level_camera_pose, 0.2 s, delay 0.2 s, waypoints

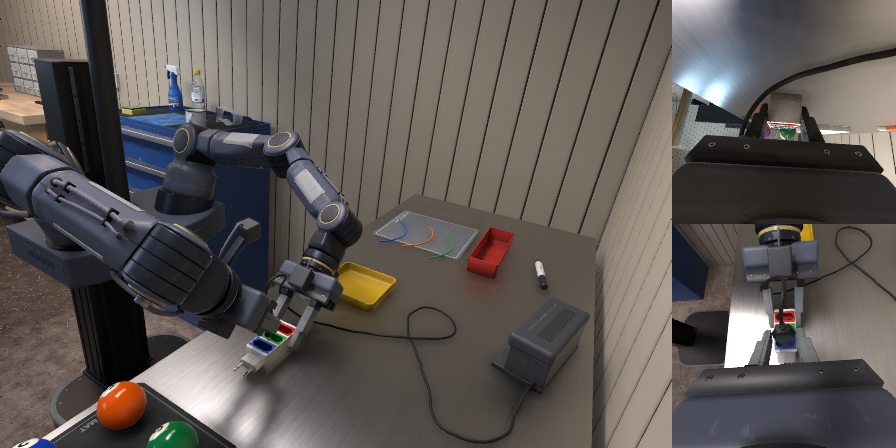R -83 383 513, 34 73 60, 87 0 -49, 34. L -55 448 559, -39 67 -64, 85 0 -52, 41. Camera 473, 3 39 92, 100 -8 0
R479596378534573560587500451034 L486612390461567436585500448041

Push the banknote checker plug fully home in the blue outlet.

R480598379536571560586499449000 L486612390463567436586500449032
